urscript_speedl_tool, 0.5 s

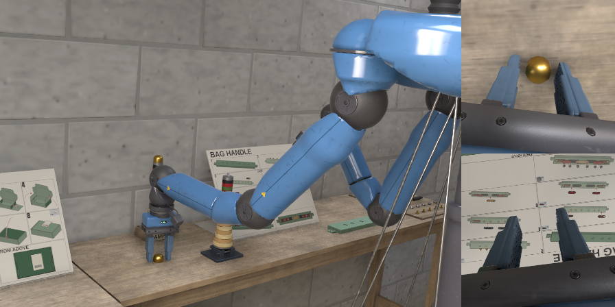R 232 380 1761, -42 81 41, -70 0 -71, 43. L -156 606 1465, -1 100 0, -90 -1 -43, 43. Base. Camera 622, 2 20 98, 100 -8 0

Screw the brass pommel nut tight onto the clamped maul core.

speedl(in_tool([0.000, 0.000, 0.000, 0.00, 0.00, 0.00]), a=5) # right
rq_move(138) # right
speedl(in_tool([-0.001, 0.000, 0.004, 0.00, 0.00, -0.02]), a=5) # left
rq_move(190) # left
set_base([0.000, 0.000, 0.000])
